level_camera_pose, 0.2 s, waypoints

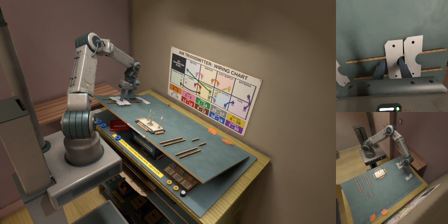R -227 740 1223, -24 95 -22, -71 -32 -62, 37. Base. Camera 1700, 4 56 83, 100 -7 0
R443685556476595478429468438037 B500500500

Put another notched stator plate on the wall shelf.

R443685556476595478430468437024 B500500499
